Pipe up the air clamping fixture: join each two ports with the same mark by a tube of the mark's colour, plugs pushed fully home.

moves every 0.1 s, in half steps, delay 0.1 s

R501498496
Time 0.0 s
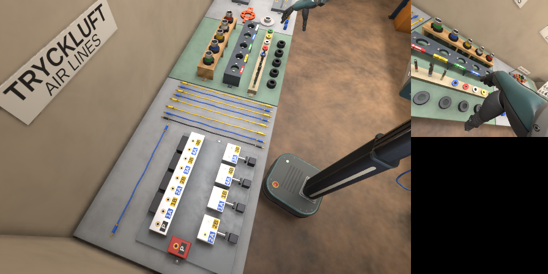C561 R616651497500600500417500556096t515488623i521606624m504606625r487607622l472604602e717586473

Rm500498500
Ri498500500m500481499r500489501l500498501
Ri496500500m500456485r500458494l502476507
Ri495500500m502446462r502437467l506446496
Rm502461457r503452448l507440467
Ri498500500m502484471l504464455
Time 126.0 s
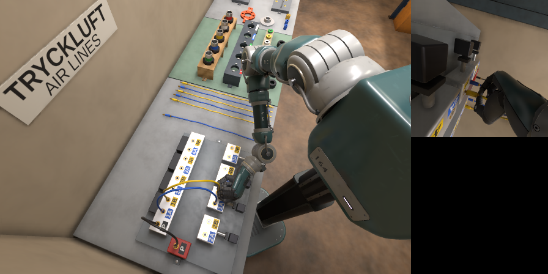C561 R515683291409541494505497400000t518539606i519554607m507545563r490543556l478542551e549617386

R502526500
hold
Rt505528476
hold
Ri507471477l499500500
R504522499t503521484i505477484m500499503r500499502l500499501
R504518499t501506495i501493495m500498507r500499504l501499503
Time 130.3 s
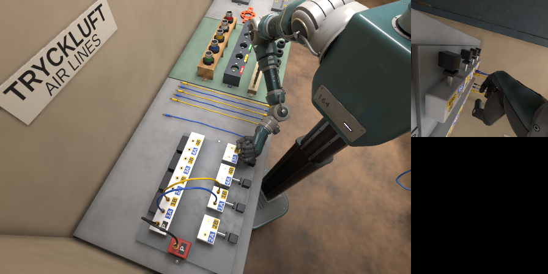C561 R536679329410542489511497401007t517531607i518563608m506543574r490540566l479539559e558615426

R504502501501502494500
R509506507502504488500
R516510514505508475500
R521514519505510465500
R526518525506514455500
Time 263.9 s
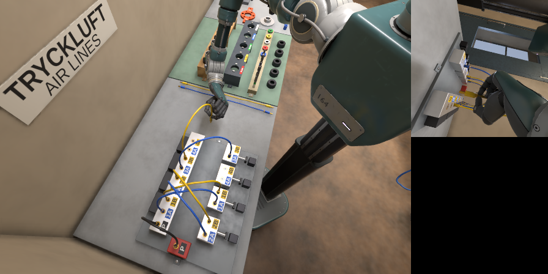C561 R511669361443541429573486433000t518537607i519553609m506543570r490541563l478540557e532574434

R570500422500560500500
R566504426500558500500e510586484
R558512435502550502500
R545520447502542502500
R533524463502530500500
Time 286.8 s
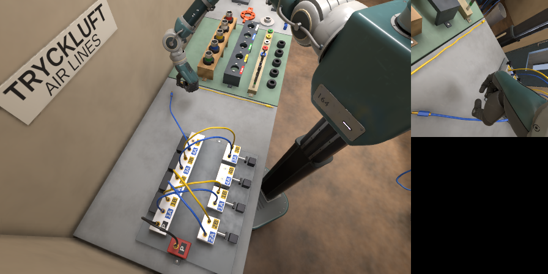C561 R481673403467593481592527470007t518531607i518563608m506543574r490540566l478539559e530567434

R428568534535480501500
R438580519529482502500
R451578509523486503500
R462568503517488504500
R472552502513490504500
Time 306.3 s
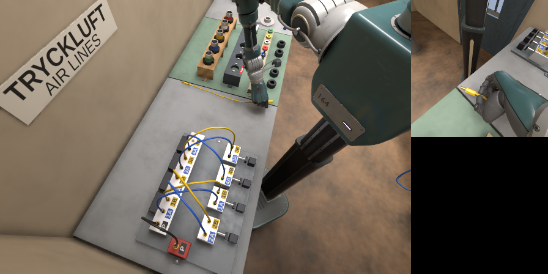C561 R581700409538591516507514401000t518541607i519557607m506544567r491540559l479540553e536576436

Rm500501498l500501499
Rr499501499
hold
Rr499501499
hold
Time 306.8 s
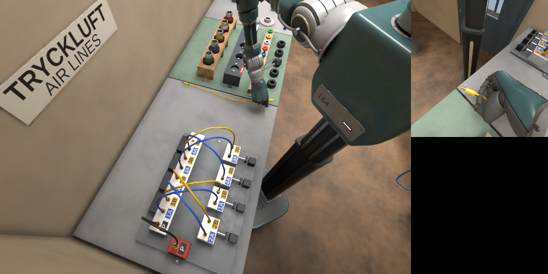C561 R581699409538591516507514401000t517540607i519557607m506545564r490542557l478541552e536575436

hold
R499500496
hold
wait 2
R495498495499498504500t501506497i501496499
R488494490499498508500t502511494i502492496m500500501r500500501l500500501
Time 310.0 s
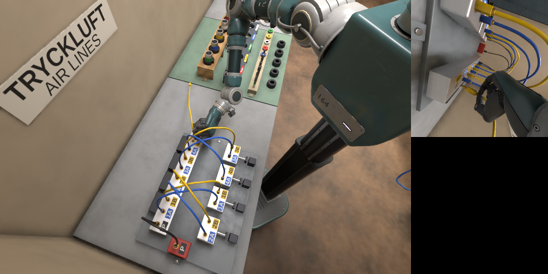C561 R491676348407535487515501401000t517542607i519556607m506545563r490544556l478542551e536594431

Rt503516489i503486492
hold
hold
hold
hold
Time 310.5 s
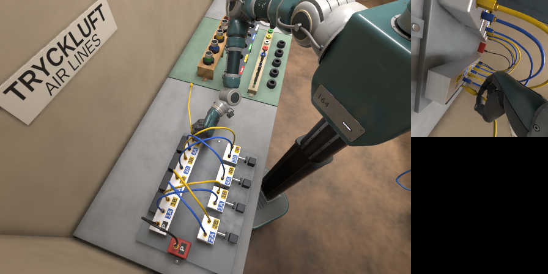C561 R489676347407535487515501401000t517541607i519556607m506546562r490544556l478542551e536595431

R504498499m500499501
hold
hold
hold
R500504502
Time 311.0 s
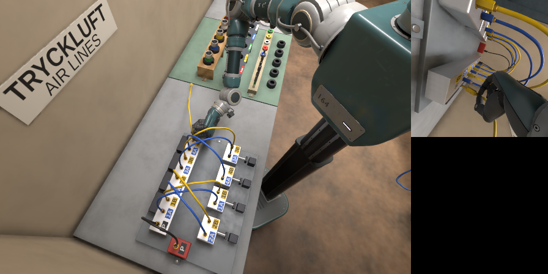C561 R489676347407535487515501401000t517541607i519556607m506545563r490544556l478542551e536595431

R499510506
R499514504
R500512500
R502510498504500501500
R503508495508500503500
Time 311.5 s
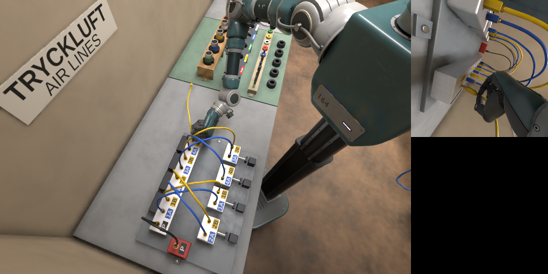C561 R489679348407535486515501401000t517541607i519556607m506545563r490544556l478542551e537596431

R505506493511500505500
R507504491513498504500
hold
R504502497504500501500
Rt504519486i504484490
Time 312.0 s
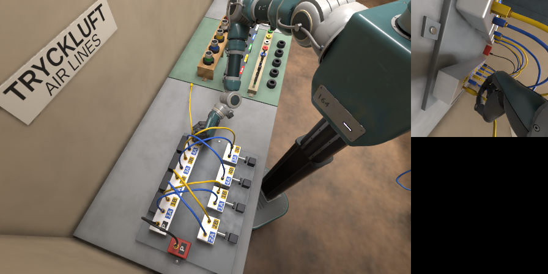C561 R489680347406533489515509402000t517541607i519556607m506545563r490544556l478542551e537598430

Rt504522483i504481487
Rt505525480i505479484
Rt506528475i506476480
R500504498t507530472i507474477
R500510498
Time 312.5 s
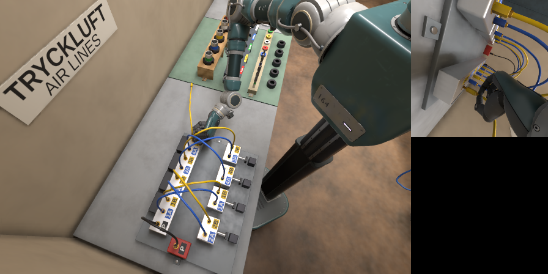C561 R489680347406533489515510402000t517542607i519556607m506545563r490544556l478542551e537598430

R502518500
R504524501e497512492
R504526501
R505532503
R507536505
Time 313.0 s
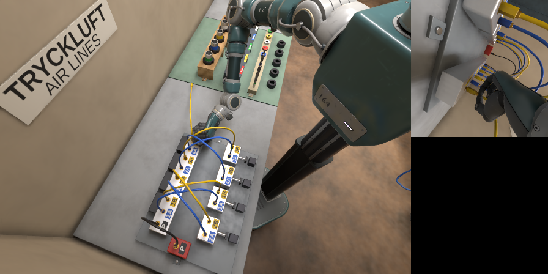C561 R489683347406532489515509402000t517542607i519557607m506545563r490544556l478542551e537600429

R506534503i507473478
hold
hold
hold
R506530503t507529473
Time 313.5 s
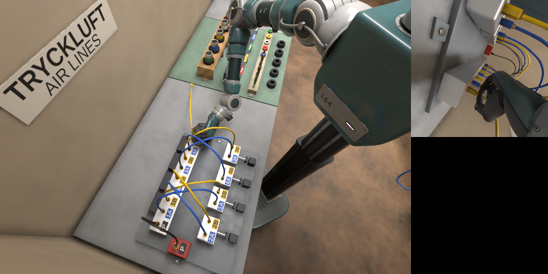C561 R489683347406531489515509401000t517543607i519557607m506545563r490544556l478542551e537601428

R506526503t505521481i505479485m500500502r500498502l500499501
R506520503t502504496i502493496m500499507r500499503l501498505
R506512503t500491500i499505500m500499507r500498508l501497506
R506506503t500489501i499507501r500499505l501498506
R508500501t500489500i499508502m500500502
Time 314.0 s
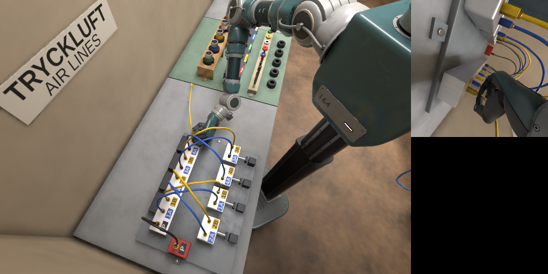C561 R489683347406533489515509402000t518538606i519558606m506543570r490541562l479539556e537600429

R516496500t500495500i499506502m500500502r500500502
R520488499m500500502l500500502
R527482502500500500500t500501500i500499500m500500503r500500502
R532474510500498498500
R528466524501490492500m500500502r500499501
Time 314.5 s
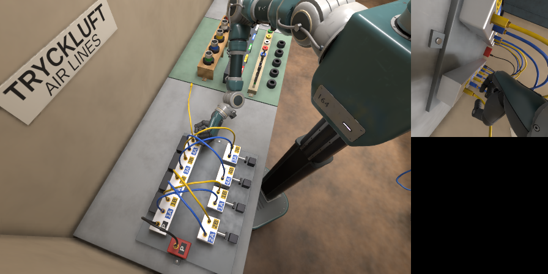C561 R494680348407534489515509402008t518531606i518564608m506543573r490541565l479539560e537598430

R518460540504484485500r500499501
R502456560507474477500
R490456576508468471500
R483466583512466468500
R483478581516466469500
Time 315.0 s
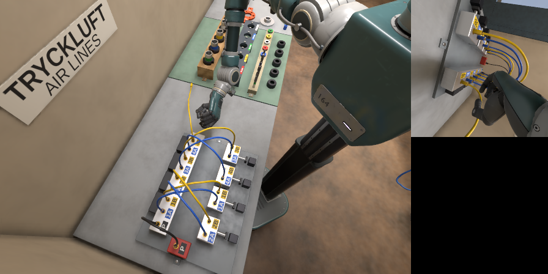C561 R496671362418551473536509407007t518531606i518563608m506543574r490540566l479539560e533573435

R483492579518468469500
R483506579518468469500
R485520579520466471500
R485530581522462471500
R483538583526462472500
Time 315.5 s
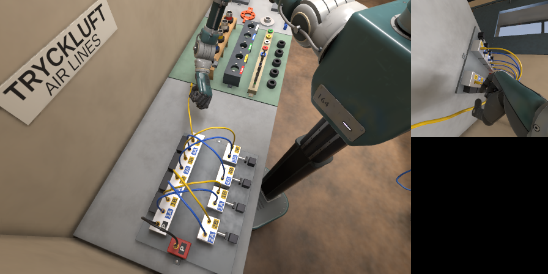C561 R492672382445574462565510425007t518531606i518563608m506543574r490540566l479539560e530557434

R484542587531462473500
R486544587533462475500
R486546589535462477500
R484550589538460481500
R484550589540458482500
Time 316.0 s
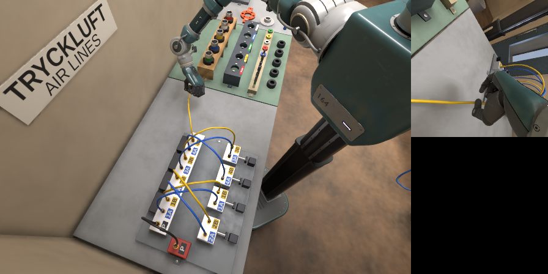C561 R488684406475593471588509454007t518531606i518563608m506543574r490540566l479539560e532575434

R483550583540458486500
R485546577539460490500
R489542566535464493500
R491534554530470496500
R495526537522478497500
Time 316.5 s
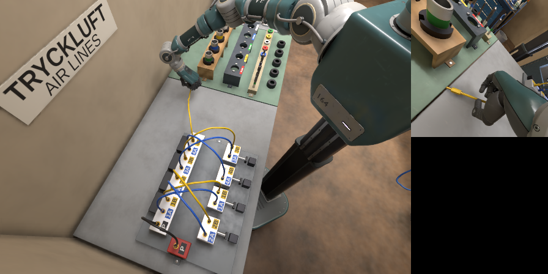C561 R485696428491600498599509488007t518531606i518563608m506543574r490540566l479539560e529595427

R497516525514484500500
R500510514508490501500
R501504506506494501500
R502502500
hold
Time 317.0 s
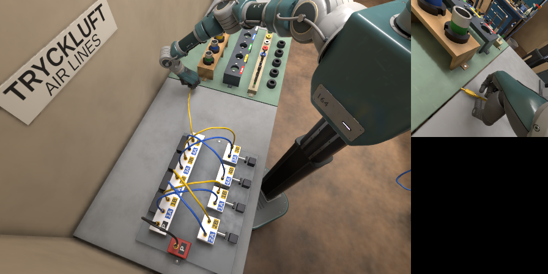C561 R484699434491599507600509499007t518531606i518563608m506543574r490540566l479539560e526600423

hold
R506504497500502500500
R507510495500504500500
R509516493502504500500
R509518493502504500500
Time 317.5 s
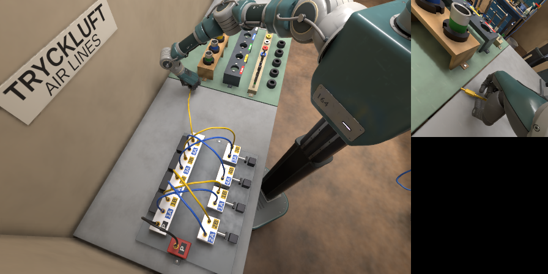C561 R484701434491599507600509498007t518531606i518563608m506543574r490540566l479539560e526601423

R508518497502504502500
R506516499
R506510499
R504504499
hold
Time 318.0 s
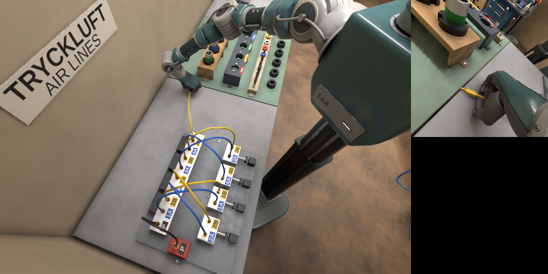C561 R485705433491599509599509496007t518531606i518563608m506543574r490540566l479539560e526604421

R504500497
hold
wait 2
Rt500502500i500497500
Rt500504500i501495500
Rt500504500i501495500
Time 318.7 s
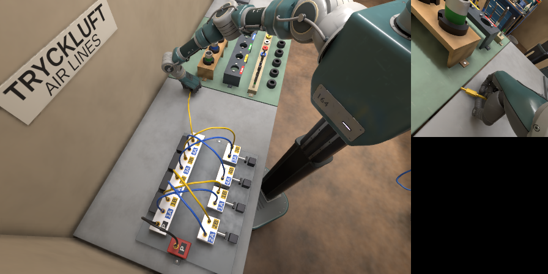C561 R485706433491599509599509496005t518532606i518562608m506543574r490540566l479539560e526604421

Rt500503500i501495500
Rt500502500i500495500
Rt500502500i500495500
Rt500502500i501495500
Rt500503500i501494499
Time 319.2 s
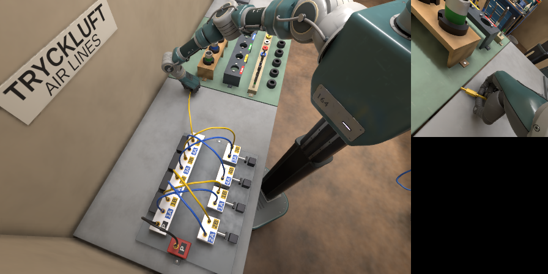C561 R485706433491599509599509496000t518536607i519555609m506543574r490540566l479539560e526604421

Rt500504499i501494498
Rt500502498i500497498
Rt500505497i501494496m500500498r500500499l500501498
Rt500507496i501493495m500500497r500500497l501500497
R502496500m500500497l501500497
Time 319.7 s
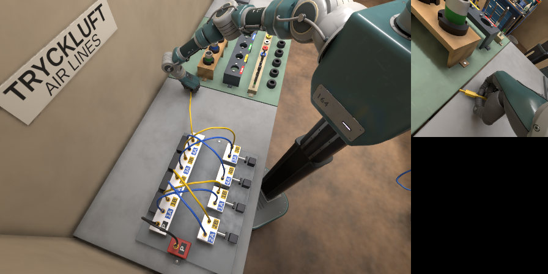C561 R485706433491599509599509496000t518536607i519553609m506543573r490540565l478539559e526604421

R502490498t500506497i501494496m500500497r500500497l501501497
R502482498m500500497r500500497l501500497
R504468499i501494497m500500497r500500497l500500498
R504460499m500500497r500500497l500500498
R504464499m500500497l500501498
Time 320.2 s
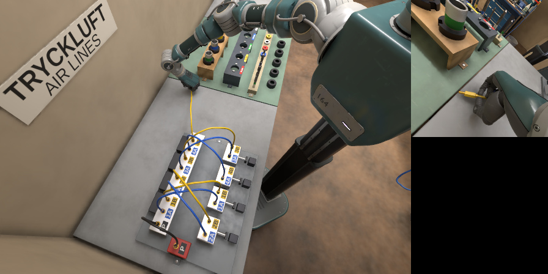C561 R485701433491599509599509496000t518536607i519553609m507544568r490540560l479539554e527601423

R504474497m500500497r500501498
Rm500500497l500501499
R502494498m500501498l500501499
Rr499501499
hold
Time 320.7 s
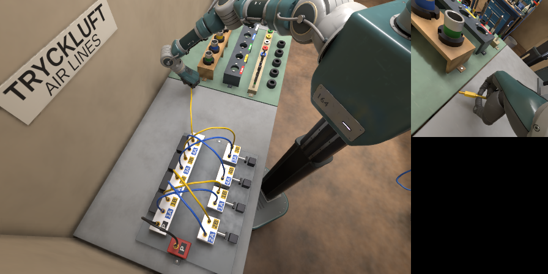C561 R485697433491599509599509496000t518536607i519553609m507544564r490541558l478541552e527597425

Rr500501499
Rt500507497i501493496r500501500
R508494497498502498500t501512494i502489493m500500501
R513486492496502499500t502517490i504485489
R522468483494504499500i504484489m500500499r500501499
R533452473490508499500i503484489l500500499
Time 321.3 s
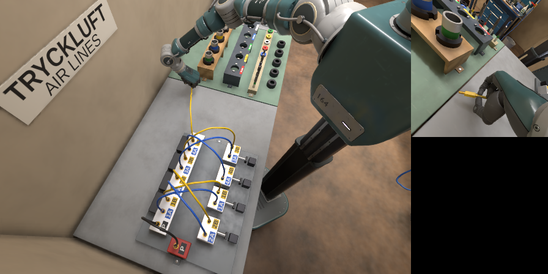C561 R486695432492599507599509495000t518537607i519553608m507545565r490542557l478541552e528596426

R547432463484512500500
R558418451480512501500t502519487i504482486
R565406442480512501500t503522485i505479484
R570404436480512501500t503525482i505477481
R575414429480512501500t504527480i506475479
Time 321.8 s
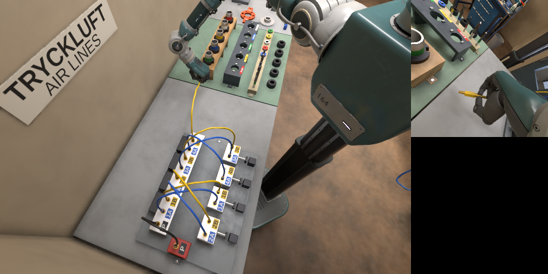C561 R499676420491599494598508484000t518537606i519553608m507545563r490543556l478541551e531570434

R578430422480512503500t503524482i505477481
R583454414480512503500t503523484i505478483m500500501l501500501
R588474407478512505500t502520486i504480485r500500501
R591490400477514505500t502518489i504483488m500500502r500499502
R588496397477514505500t502517489m500500502l500500502
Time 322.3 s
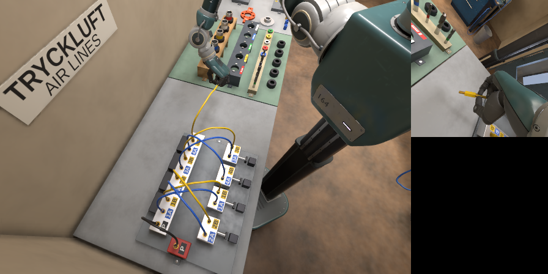C561 R519663398486597478596508473000t518537606i519553608m507544564r490543557l479541552e530542431

R584500391475516508500t502518489m500500502
R579500388473518508500t501515491i503485490r500500501l500499501
R572500383473520508500t501513493i503487492m500500502
R566500384477522507500t501511494i502489493r500499501l501499501
R552500394483524506500t501509495i502490494m500499502r500499502
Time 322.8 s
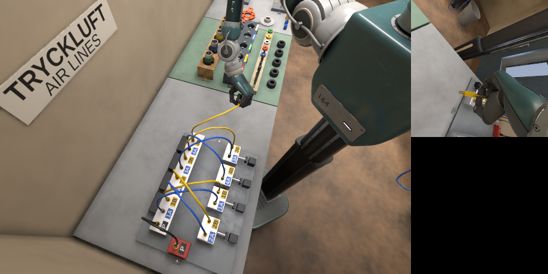C561 R539663369475588461590506456000t518537607i519553608m507544567r490542559l478540554e532544432

R536500408488524504500t500506497i501493496l500500502
R526502415492524503500m500500502r500500502
R520500425494522503500t500505498i501495497
R513500432494522503500
R507500436492522503500t500506497i501494496
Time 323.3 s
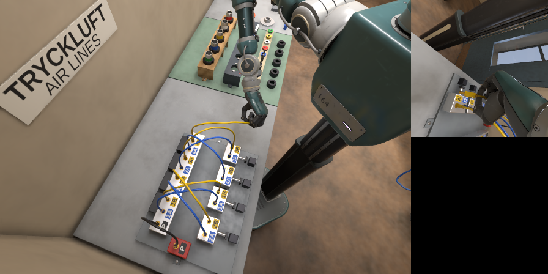C561 R546663348463584460578504438000t518536607i519553609m507544569r490541562l478540556e530559434

R508502440494522503500t500507497i501493496
R505502435491528505500t501508496m500500499r500500499e553586519
R499502423483540510500i502492495l501500499
R489504419476550516500t501509496i502491495
R479502422473554522500
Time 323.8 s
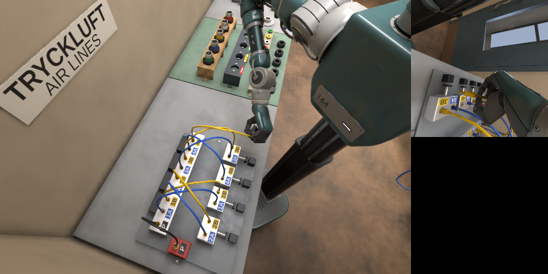C561 R546663332448577464558500418000t518536607i520553609m507544569r490541561l479540555e540580437

R471504437475554524500t500509495i500491494
R462506447476552528500t500510495i500490494e697600452
R455512454478548531500t501511494i501490493e678586429
R448522461480544531500t501508496i502492495e653578410
R447534467486536526500t500505498i501495497m500500501r500500501l500500501e591570416
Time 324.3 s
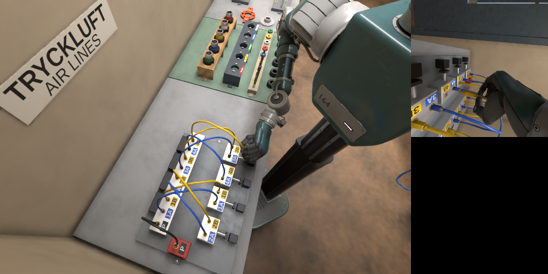C561 R536664319419555480517489402000t518537607i519553608m507544568r490541561l479540555e585609429

R450544475489528522500e522562440
R455542482492518517500t500506497i500494496m499500502l500500501e479550463
R466538491494510513500i501494497r500500501e473534478
R481528495497506506500i501494496m500500501l500500501e480520487
R491518495i501493496
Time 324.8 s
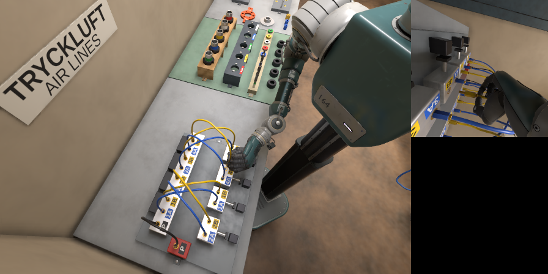C561 R525673315409541492501483401000t518537607i519553609m506544570r490541562l479540556e594624414

R495510495500502502500t500507496m500500499
Rt501508496i502492495r500500499l501500499
Rt500506497i501494496m500500498
Rt500505498i500494497m500500499
Rt499506497
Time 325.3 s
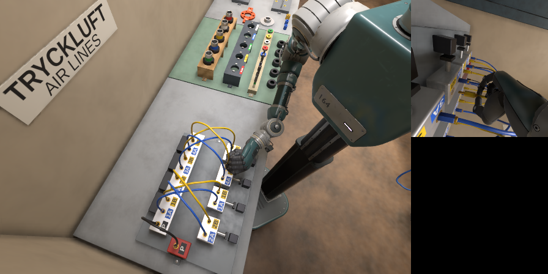C561 R524676315408539494499482402000t519537607i522553609m506544569r490541562l479540556e592626413

Ri500493496
Rt500505497i500494496
R498500498i500495497m500500501
Ri501494497
hold
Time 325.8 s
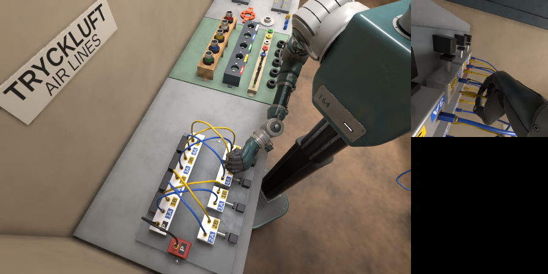C561 R523676315408539494499482402000t518536607i519553608m506544569r490541562l479540556e592626413

Rt500506497
Rt500507497i501493496
R500502498t500506497i501494496m500500499
R502508498i501495497
R504514499i501494496
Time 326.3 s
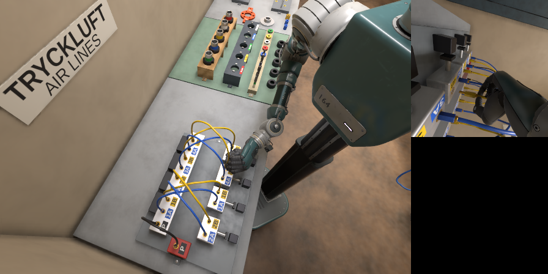C561 R523676315408539494499482402000t518536607i519553608m506544569r490541562l479540556e592626413

R504516501t500507497i501493496
R504516501
R502514498502500498500t501508496i502492495r499500499l500500499
R499512496504500497500t501509496m500500499
R497508494510500497500t500508496
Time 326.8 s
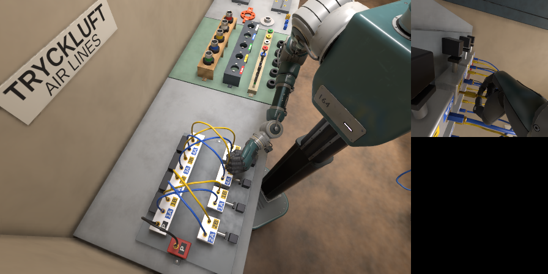C561 R524680315408539494499483401000t518536607i520553608m506544569r490541561l479540555e590626413

R497506494514498496500
R497506496512498496500t499509496
Rt500510495
R500504500i498491494
Rt500511495i498490494
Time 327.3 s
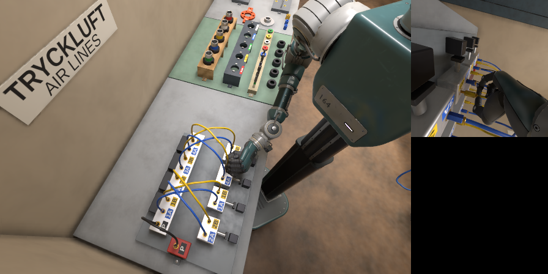C561 R523681315409542496500490401000t519536607i523552608m506544568r490541561l479540555e595627410

Rt500511494i499489493m500500501
Rt500512494
Ri501488492
R500508498t501513493
R500516498i502487492
